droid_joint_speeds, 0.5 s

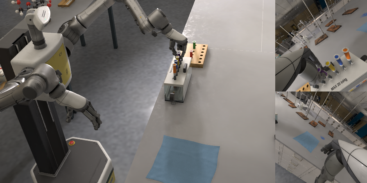R joints 99 107 -72 90 -76 79 -172, 520 -495 305, 0 0 -100, 100 0 0, 104, tips 9 -10 133, 25 112 135, 7 113 135, -11 113 131. L joints 120 57 -113 98 87 -50 67, 751 176 191, 1 0 -100, -100 3 -1, 1, tips 16 -37 133, 17 -61 135, 7 -48 68, -11 -46 60. Torso joints 642. Base. Camera 1077 -1347 1184, -28 74 -61, 95 29 -9

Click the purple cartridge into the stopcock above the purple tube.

[0.00, 0.00, 0.00, 0.01, 0.00, 0.00, 0.01, 0.00, 0.000, 0.000, 0.000, 0.000, 0.000, 0.000, 0.000, 0.000, 0.000, 0.000, 0.000, 0.000, 0.00, 0.00, -0.01, 0.01, -0.02, -0.02, 0.05, 1.00, 0.000, 0.000, 0.000, 0.000, 0.000, 0.000, 0.000, 0.000, 0.000, 0.000, 0.000, 0.000, 0.000, 0.000, 0.000, 0.000]
